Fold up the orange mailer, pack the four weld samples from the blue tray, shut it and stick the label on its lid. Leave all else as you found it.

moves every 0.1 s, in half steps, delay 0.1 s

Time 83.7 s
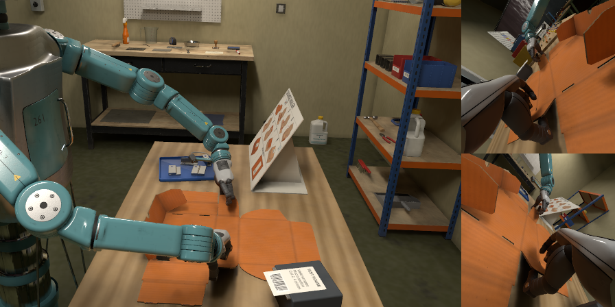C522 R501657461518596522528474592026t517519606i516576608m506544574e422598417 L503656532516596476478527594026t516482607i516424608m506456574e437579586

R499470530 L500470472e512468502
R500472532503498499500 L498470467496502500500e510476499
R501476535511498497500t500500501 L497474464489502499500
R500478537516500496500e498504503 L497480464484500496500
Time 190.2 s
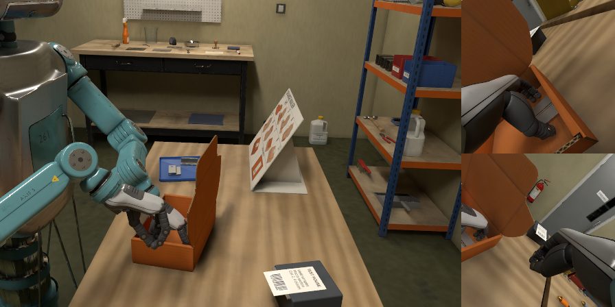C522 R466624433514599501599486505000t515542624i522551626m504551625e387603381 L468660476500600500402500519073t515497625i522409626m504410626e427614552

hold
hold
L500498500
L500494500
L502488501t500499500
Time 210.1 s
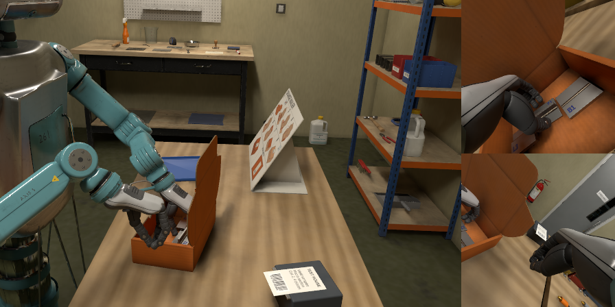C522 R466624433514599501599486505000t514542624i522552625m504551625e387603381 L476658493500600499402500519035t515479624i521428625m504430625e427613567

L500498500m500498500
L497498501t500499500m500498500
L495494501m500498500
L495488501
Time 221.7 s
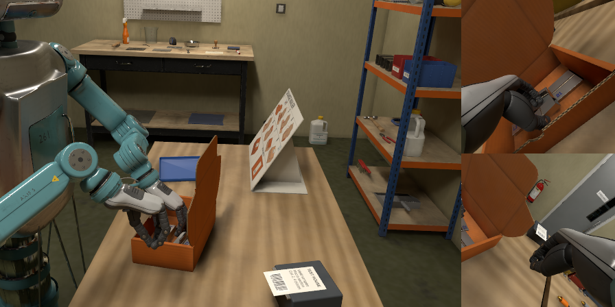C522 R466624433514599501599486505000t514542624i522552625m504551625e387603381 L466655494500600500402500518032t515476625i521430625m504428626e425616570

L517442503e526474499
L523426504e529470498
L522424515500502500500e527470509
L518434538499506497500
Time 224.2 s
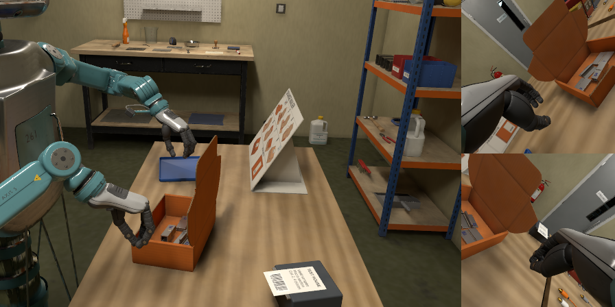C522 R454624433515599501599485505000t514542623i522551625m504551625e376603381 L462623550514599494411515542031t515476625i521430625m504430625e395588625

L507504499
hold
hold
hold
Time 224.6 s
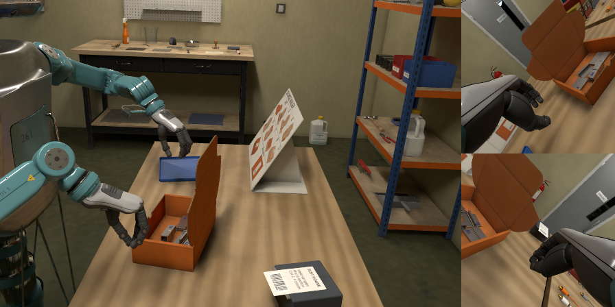C522 R455624433514599501599486505000t514542623i522551625m504551625e376603381 L463624550513599494411515542031t515476625i521430625m504430625e395588625

hold
R504478472500504500500 L531498494489496507500t500498500i500502500m500503500
R509454452500508500500 L560494488476492514500t500496499i500501500m500501500
R515432474500512500500 L573492484471488518500t501491498i500504499m500502499
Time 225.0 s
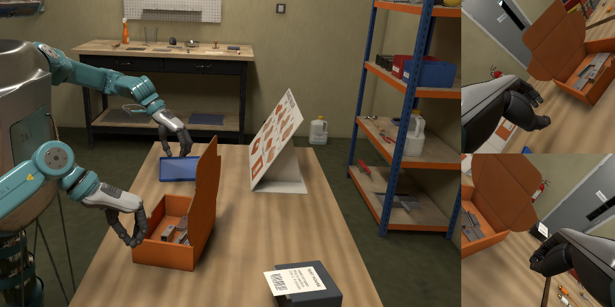C522 R455621430514599501599486503000t514542623i522551625m504551625e375599378 L467623549510599489409514540029t515475625i521431625m504431625e398589622

R519420515500516500500 L573492484471488518500t500499500i500499500m500501500
R520412546500516500500 L572494486471490518500t500497500i500502500m500502500
R521414560499516502500e625484555 L571494488471490518500t500494499i500503500m500503500
R524420571499514502500e629454557 L571494485471488518500t500503500i500501500m500500501
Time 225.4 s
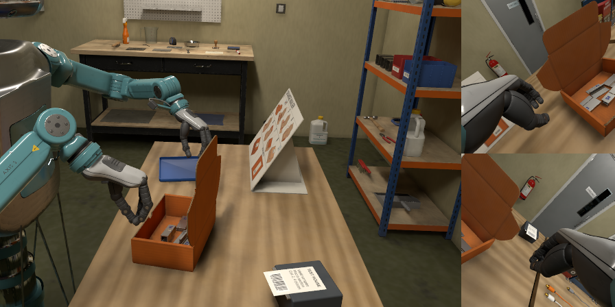C522 R459604434514599500599486492000t514542623i522551625m504551625e396598386 L482622545497595468405508530022t515470624i521432625m504433625e407591615

R529424583500514500500e623430559 L571494485470488517500m500499500
R538436600500510500500e615418570 L572494486471488515500i500498501
R546450609500508500500e599416577 L567496487473488515500
R554466595e572422564 L542498491485492510500
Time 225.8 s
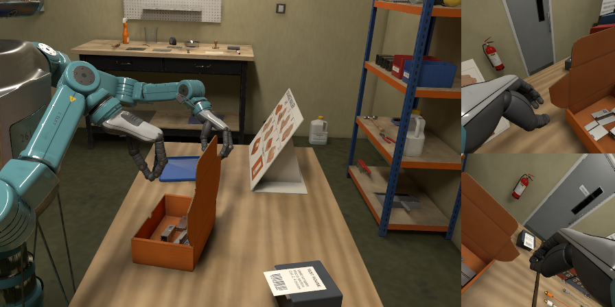C522 R466590453513599498598487483000t514542623i522551625m504551625e420582401 L496620541489585448402500521026t515473624i521432625m504433625e416593604

R560480573501502498500e548428548
R566490563501502498500e536436541
R568494562e532456553
R561500562e526482556
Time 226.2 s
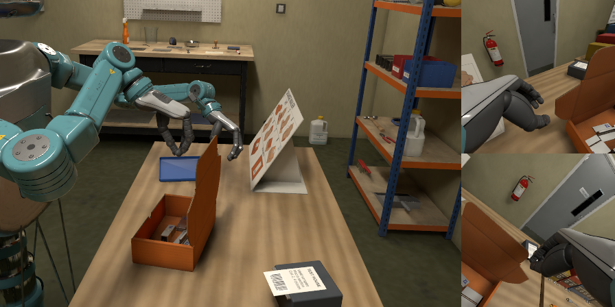C522 R479586468513599496597487480000t514542623i522551625m504551625e430568412 L500620540487582444402498519026t515474624i521432626m504433625e418593603

R548506557e520494553
R530512545
R514512531
R504508516
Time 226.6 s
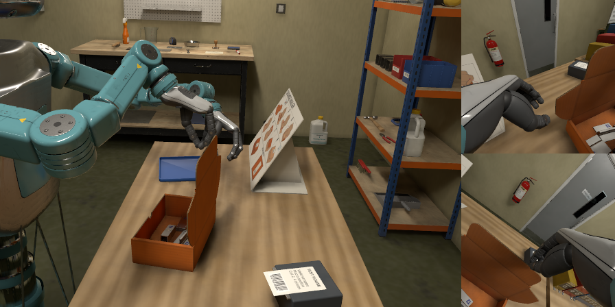C522 R488587479513599497597487481000t514542623i522551625m504551625e433568421 L500620540488582444402498519026t515474624i521432626m504433625e418593603

R501504505
hold
hold
hold
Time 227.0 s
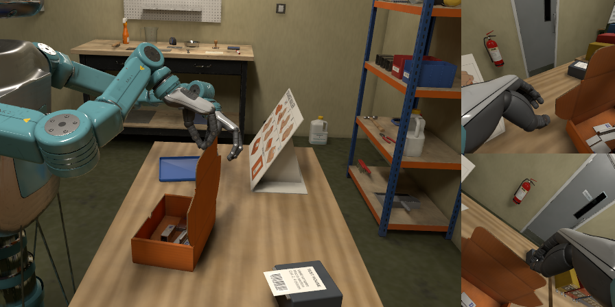C522 R488588480513599497597486481000t514542623i522551625m504551625e433568422 L500620540488582444402498519026t515474624i521432626m504433625e417593603

R501510498
R501518498i499497499
R501520498
R497516501
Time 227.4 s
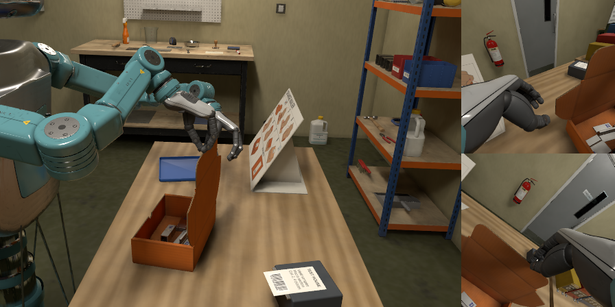C522 R488590480514599497597486481000t514542624i521551625m504551624e433570421 L500620540488582444402498519026t515474624i521432626m504433625e417593603

R477514503
R458518509
R448524510t502513495i499490496m500499500
R448530510t504524490i498483493m500496499e497508494
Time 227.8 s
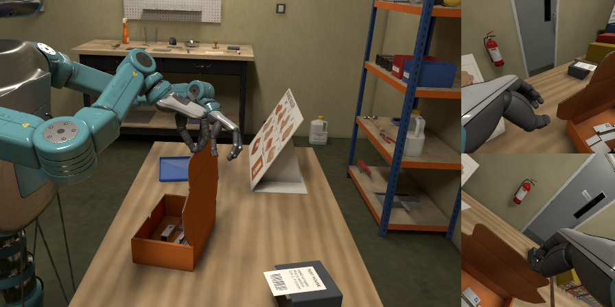C522 R481591482515599497597485481000t514542623i521551625m504549622e432572420 L499620540488582444402498519026t515474624i521432626m504433625e417593603

R458534509i498482492e497494489
R467538506t503517494i498486495m500499501e498488487
R474540506t502511496i498490496m500501502e499490490
R479542504t502506498i498494498m500503503e499492490
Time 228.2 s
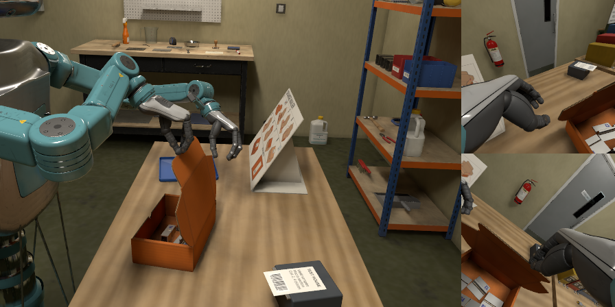C522 R473595483515599497597485481000t514543624i522549625m504547622e432568418 L499620540488582444402498519026t515474624i521432626m504433625e417593603

R485542503t502505499i498495498e498496492
R487536502e499500495
R490536501e498508496
R495540501
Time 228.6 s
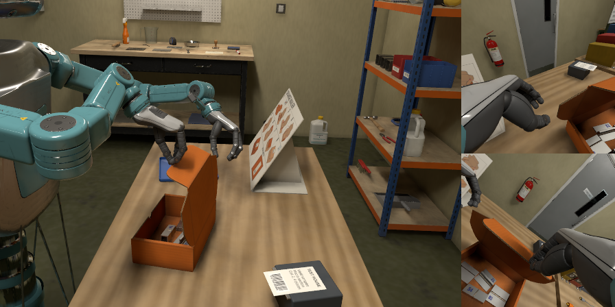C522 R470602484514599497597486481000t514542624i521550625m504548623e432568417 L500620540488582444402498519026t515474624i521432626m504433625e417593603

R497544501
R500544500i499496498
R503544499t502508497
R508542498t502509497i499495498
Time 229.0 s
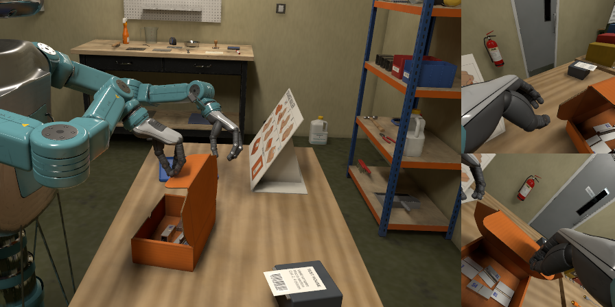C522 R469610484514599497597486481000t514542624i521550625m504550624e431572417 L500620540488582444402498519026t515474624i521432626m504433625e417592603

R514540496t502510497m500499500
R519534495t503510496i500493497m500499499
R512522495t503511496i500492497m500498499
Rt503512495
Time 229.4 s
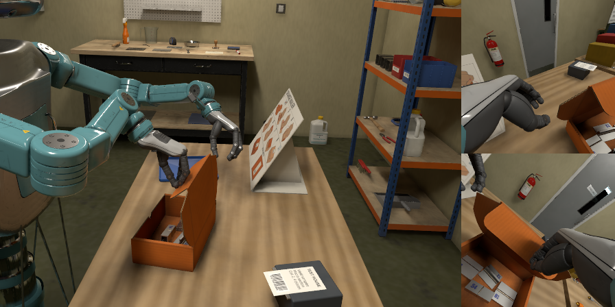C522 R472616483514599497597486481000t514543624i522550625m504550624e430576417 L500620540488582444402498519026t515474624i521432626m504433625e417592603

Rt503513495i499491496
Rt502505498i499496498m500501500
R503504499t501501500i499499500m500501501
Rt501501499m500502501
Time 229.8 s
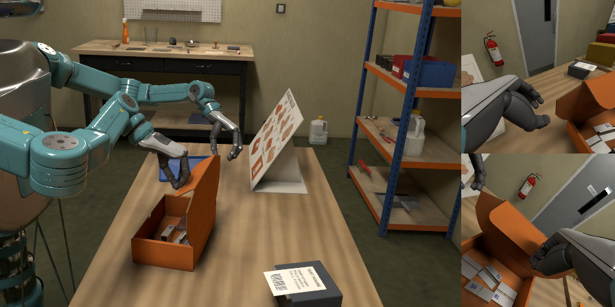C522 R472616483514599497597486481000t514543624i522551626m504550624e430576417 L500620540488582444402498519026t515474624i521432626m504433625e417592603

hold
L503502499
Ri500498499m500501501
hold
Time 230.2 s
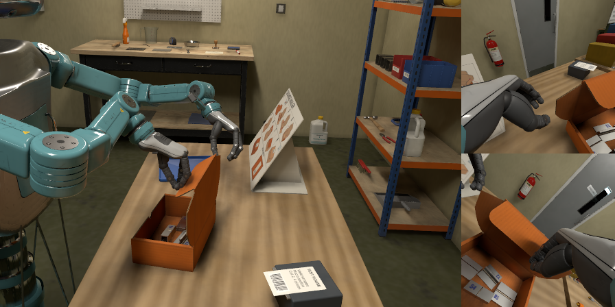C522 R472616483514599497597486481000t514542624i521550626m504550624e430576417 L500620540488582444402498519026t515474624i521432626m504433625e418593603

R500502500 L502500501
Rt501503499
Ri500501500
R496486500t501501500i501503501m500503501
R488454498t501494500i501509502m500509501e505472496
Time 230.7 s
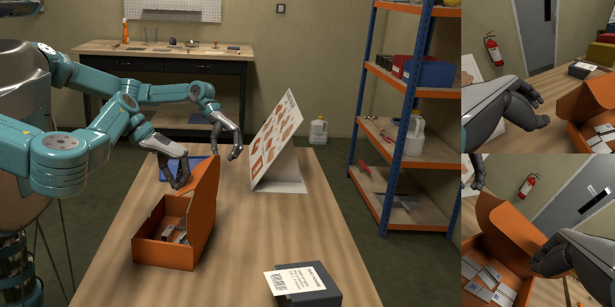C522 R472616483514599497597486481000t513541624i521548625m504550624e430575417 L500620540488582444402498519026t515474624i521432626m504433625e418592603

R489428491t501487500i501517502m500511501e505458491
R500416479t501485500i502520501m500515501e501454482
R510428458508500502500i500514499m500513501e486466455
R515454433521498503500t500495500i500511499m500507500e462490416
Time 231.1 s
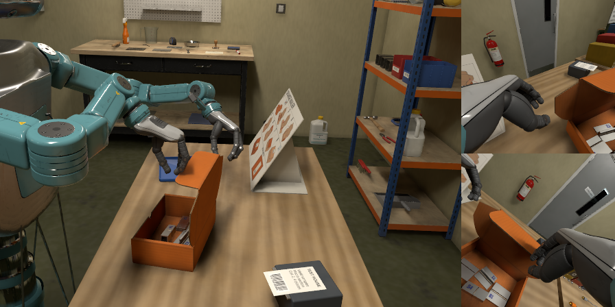C522 R471601480514599498597486481021t514528624i523564627m504563625e430567412 L500620540488582444402498519026t515474624i521432626m504433625e418593603

R516476415531498502500i498505499e440508392 L499500497
R515482409534498501500i499500499e426512391 L498500492
R515488412535498499500i499498500e417512400 L496500491498500499500
R516500415537498500500t501501500i500497500 L496500491
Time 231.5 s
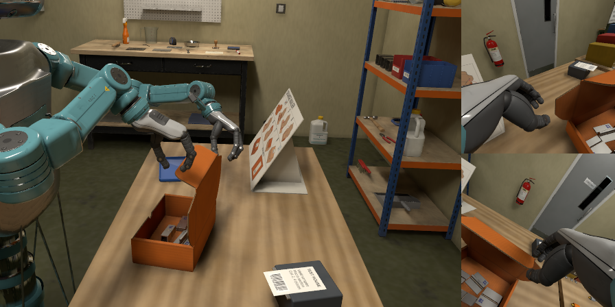C522 R474595464513597520598492480029t514525624i521570625m504568625e415569390 L500620539488582444402498519026t515474624i521432626m504433625e418593603

R519518419536498502500 L499500490
R518538423534498501500 L499500490
R518556432532498500500 L499500490
R517566443530498501500 L498500492
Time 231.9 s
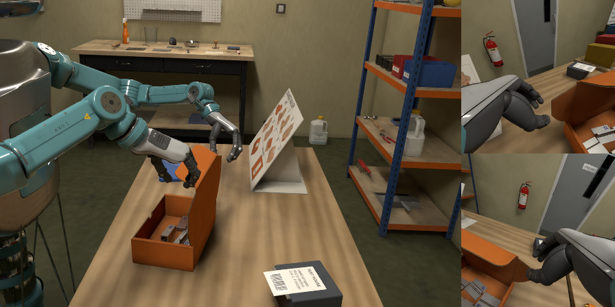C522 R478600448511589544598497480027t515526624i521567625m504568625e398573377 L499620537488582444402499519026t515474624i521432626m504433625e418593602

R515566462523498499500 L497500489
R511560488512500500500 L499500490501500498500
R507554508504500500500 L499500490
R504552521 L498500492
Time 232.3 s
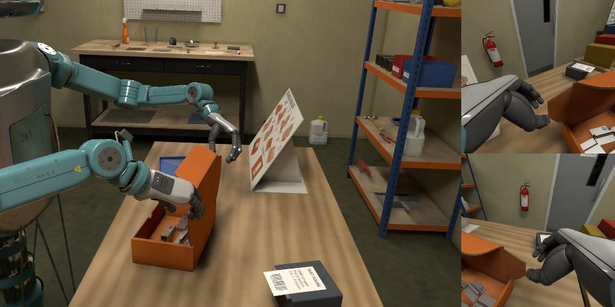C522 R480613442511582556598500481027t515526624i521567625m504568625e393577376 L499620535489582444402499519026t515474624i521432626m504433625e418593601

R502540517 L498500492
R501520510
hold
R500500500
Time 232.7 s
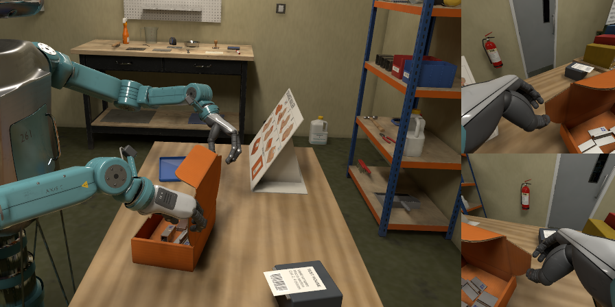C522 R481620445511582556598500481027t515526624i521567625m504568625e394580377 L499620534489582444402499519026t515474624i521432626m504433625e418594601

hold
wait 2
R504500509t500501500i500497500m500498500 L499500490t500498500i500504499m500502500
R508500518501500503500t500503500i500495500m500495500 L499500481499500502500t500496500i500506499m500504500
R509500521i500495500 L498500478i500505500m500504500
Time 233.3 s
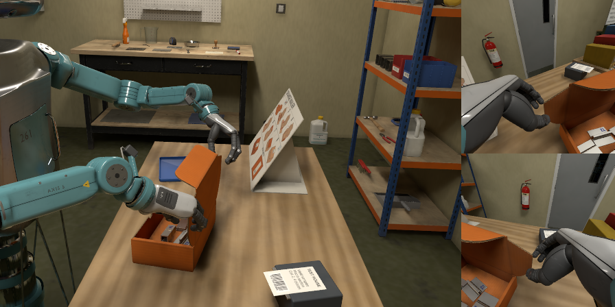C522 R482620447510582556598501481023t515527624i521565625m504566625e396581378 L498620532488582444402499519022t515472624i521436625m504435625e419594600

R505500519t500503500i500495500m500495500 L496502482t500496500i500504500m500505500
R501500514t500503500i500495500m500495500e508496502 L496500486t500497500i500504500m500505500
R501500507i500495500m500495500e506494501 L498500492t500497500i500505500m500505500
Rt500503501i500495500m500495500 Lt500497500m500505500
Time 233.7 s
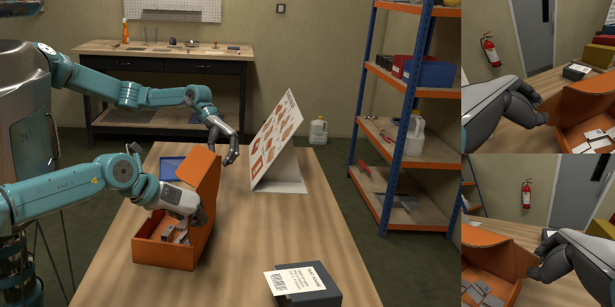C522 R482620450510582556598502481014t515530624i521559626m504559625e398580379 L498620529488582444402499519012t515468624i521441625m504441625e419594599

R499500502500502500500t500503501i500494500m500495500 L498500499500498500500t500497500i500504500m500505500
R492500502499516497500t500504500i500494500m500495500 L492502502501484498500t500496500i500505500m500505500
R482500504499530497500t500506500i500494500m500495500 L482502504499470497500t500496500i500505500m500505500
R475500507500540496500t500506500m500495500 L474500501499460497500t500496500i500505500m500504500
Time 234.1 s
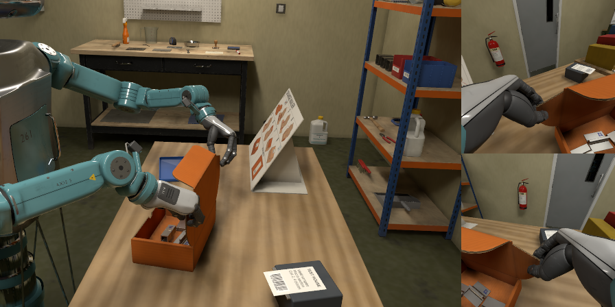C522 R481620450516582555596500470004t515535625i522553626m504554625e397582379 L496620529495582443400500508003t515464624i521446626m504446626e417596601

R473500510499546495500t500505500m500499500 L470500499499454497500t499500500i500503500m500501500
R473502515499550497500t500505498i499495498m500497498 L470500497499450497500t501490496i499506497m500504497
R475502520501552498500t502516494i498488495m501493496 L470500492498450499500t503480492i499512494m500508495
R474500525501552498500t504526488i498482491m501488493 L470500488498448499500t505472487i499516491m501512493
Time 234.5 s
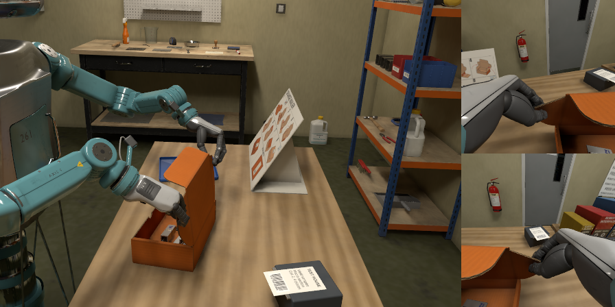C522 R476620452537581545579498439000t514538624i521550625m504554626e400589384 L491620529517582445404502473000t514461623i521450624m504445626e412602602

R475500527502550501500t505528487i498481491m501487493 L469500482498448499500t506475489
R478500534502548501500t506527487m501486493e554538575 L468500475497450501500t506475489i499516492m501513493e511530449
R483500538502546501500t507526488i499480490e556534583 L470500472497454501500t507477489
R488502541500540500500e552520578 L476502470499462502500i501518491
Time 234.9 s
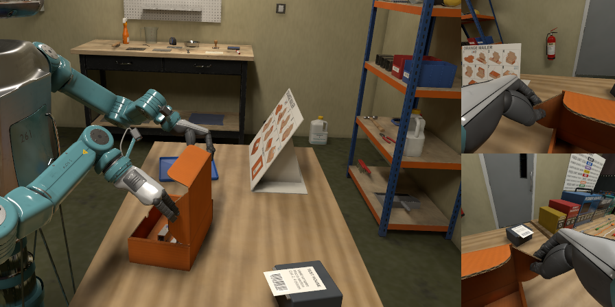C522 R472620456551581530552499415000t515539624i521551626m508552625e410597398 L486620527537581454420502440000t514460623i519448625m505447625e413608593

R490502538500530500500i498478489m497489494e557480558 L480502470499470502500
R495502525500516500500e543466529 L487502479502484501500i499520490m500509495
Rt503527487m498492496 L494502487502496501500
Rm501495497
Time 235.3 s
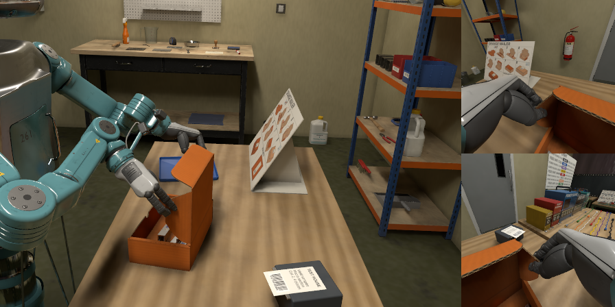C522 R471620460556580522538498408000t516539624i521551626m503549624e418594405 L483620524543581460430502429000t516461623i522448625m504450624e415610585

L499502493499502502500t503475489m501506497
hold
R500504504500486504500t501516494i499487494m500497498 L499502495501514503500t501486494i498511495m500503498
R498504503499464506500t500501500i500499500m500499500 L498502496501536505500t500499500i500501500m500501500
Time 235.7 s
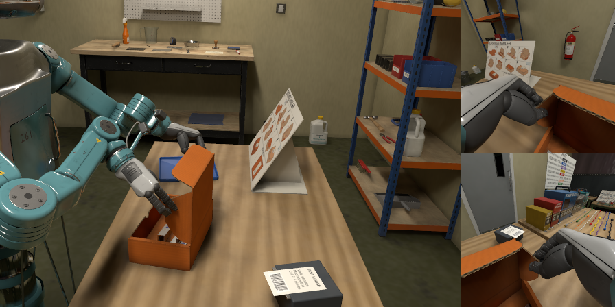C522 R471620460554581523541499409000t516539624i521552626m504549624e417593404 L483620524542581458428501430000t517461623i522447625m504450624e414610586

R496504502501448507500t500499500i500501500m500501500 L496502495501552505500t500501500i500499500m499499500
R494504506500440504500t500499500m500502500e459468431 L494502494501560503500t500501500i500499500m500498500
R494502510499440502500t499498499i500501499m500503500e459466435 L493502492502560501500t499501499i500499499m500497500
R497502514499440502500t499498499m500503500e462468446 L494502487502560501500t498501499i500499499m500496500
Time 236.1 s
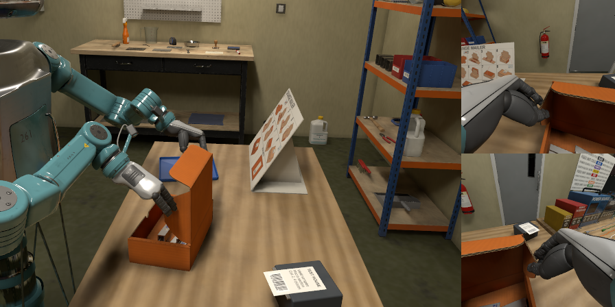C522 R470620462540582541572499431005t518535625i521558627m504551624e410588391 L482620523522582448407501463005t519466624i522442626m504449623e411606598

R501502514498442503500t498494499i500507498m500510501e468470459 L495500481503560502500t497506499i501493499m500489501
R507500516497444505500t496489499i500514499m500513501e478470469 L498500476505558503500t495511499i500488498m500487501
R514498512495448504500t496484499i501515497m500518501 L507500476505554503500t494517498i500485497m500482501
R515496506495452501500i501519497m500514501 L511496488504550500500t498513500i499484498m500485501
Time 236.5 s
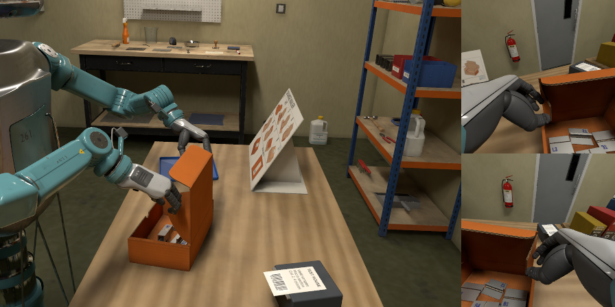C522 R470620465519585550594500465030t515523624i520571625m504565625e405581384 L481620520499585447400500502031t515478624i521429624m504434624e414599602

R512498495495454501500t500494500i501514496m500511500 L512496502505546499500t500506501i500487499
R503498479495454501500i501509498 L510498522507546499500t501500501m500495501
R499498461493454501500t501502501 L513500537508546498500
R502498448493454501500i501500501 L522500547506546497500t500499500i500499501
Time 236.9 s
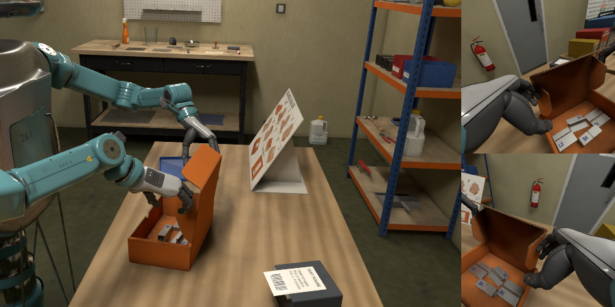C522 R470620461501587549600500498048t515516624i521583622m504575625e400576379 L482620524482587454406500535048t515484624i521417623m504424626e417594603

R522498446492460498500i501498502 L538498542506540494500t500499500i500501502
R551498451491470492500i500495503 L563498527508530491500i500505502
R568500470491480492500i500494502 L574500503508520491500i500506501
R570500494493490496500i500495501e545498530 L567502479504510493500i500505500
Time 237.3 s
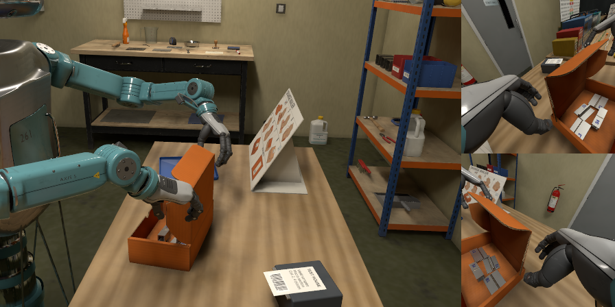C522 R479619451493590543598498520045t515517625i521580625m504576625e401573379 L494619529477590463417502556046t515483624i521421625m504424626e424589596

R554500510e542500531 L548502472i500503500
R527500509e521500516 L523500483
hold
hold
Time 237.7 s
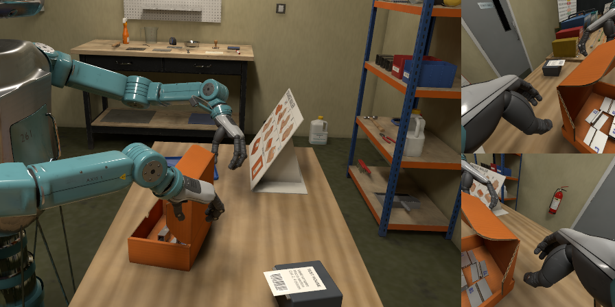C522 R486619452493591541598498522044t515517625i522577625m504576625e407572383 L500619526478590463418503557044t515483624i521423625m504424626e428587589

hold
hold
hold
R480500507499502493500 L479500500499498493500
R461500517498502487500 L459500500498498487500
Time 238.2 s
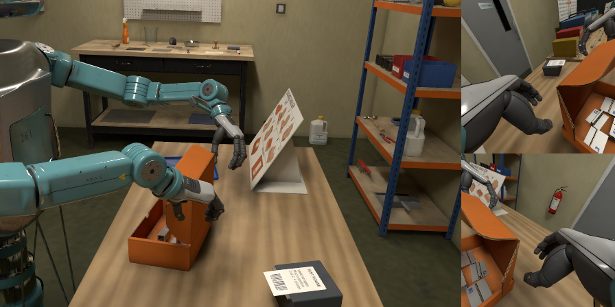C522 R486619452494591541598497521044t515517625i522577625m504576625e406572382 L500619526479591463418504556044t515483624i521424625m504424626e427588591

R452498532495504481500 L447498488497496480500
R461496544495506476500 L449496476497494477500
R477498549496506479500 L459500463496494479500
R487500548496504482500 L468502459496496482500e483516513
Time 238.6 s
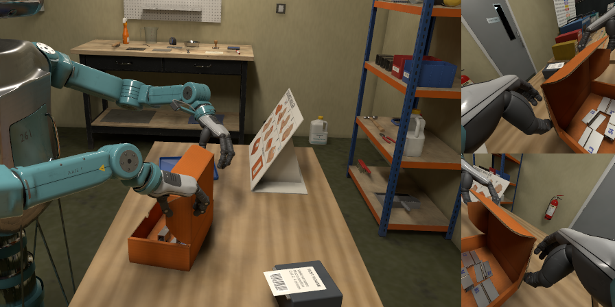C522 R477619459509592538597483518044t515517625i522577625m504576625e403575381 L490619522494592462417517553044t515483624i521424625m504424626e419594600

R482506540496502482500 L468506468496498482500
R471516532496502479500i500499500 L462514483496500479500
R458526525494500474500t501501499 L452524496493500475500t501499500
R451534518494500469500i499498500 L448534503493500471500
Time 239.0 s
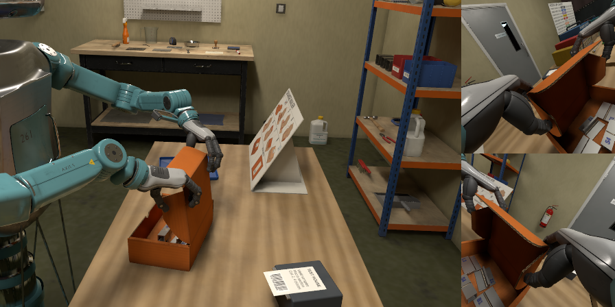C522 R473621467523591535594470517045t515517625i521577625m504576625e402583382 L483621517508591459420530551045t514483624i521423625m504424626e412599604

R451544513494500467500 L449544505493500468500t502499500
R453550510494500467500e462554502 L453550506493500468500
R459554507494500467500 L461554508494500467500
R466554504493500471500i500498500 L470554508494500469500i500502500
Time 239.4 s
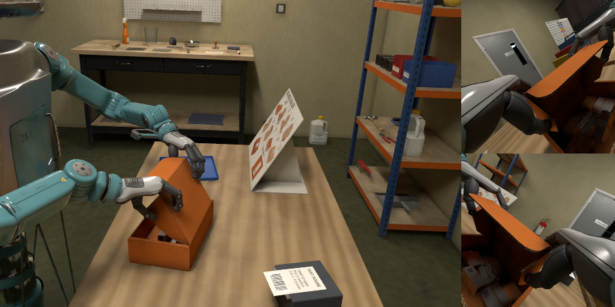C522 R464629469544584531584449519044t514517624i521577625m504576625e393594382 L474629518529584454429551549045t514483624i521423625m504424626e397609609

R480538503496500482500i500497501 L481536505496500482500
R493518501t502501501 L494516503499500493500t502499501
Rt502501501i501497500
Ri501497500 L502504501i501503500
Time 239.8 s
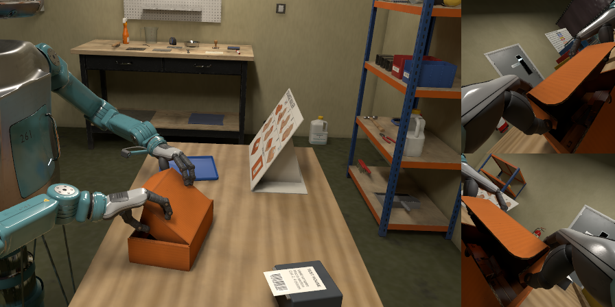C522 R461635470554579530577440520045t514516624i521577626m504576625e390598383 L471635519538579452436560548045t515483625i521423625m504424626e391613609

Lt502498500
Rt502502500i500497499
hold
R501504498499500497500t502497500i500502499m501506500 L500496504501498503500t501503500i499497500m500495500
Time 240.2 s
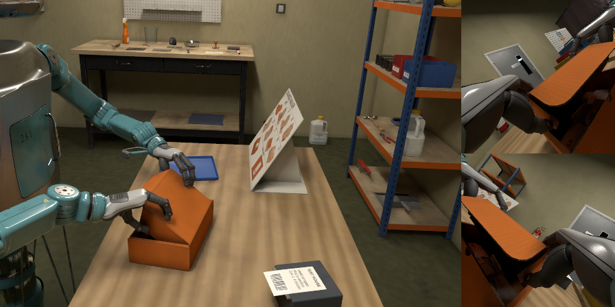C522 R461635470553579530578440520045t515516625i522577625m504576625e390598383 L471635519538579453436560548045t516483625i522423626m504424626e391613609

R501508494498500492500t502495500i500505500 L498486512504496505500t501510499i499490500m500489500
R502510492497500489500t502494500m500505500 L494476519508492507500t501512499i499488500
R502510492498500487500t501495500i499503500 L489466524513486510500t501510499i500493500
R501510494498500487500 L482464520515482513500t501506499
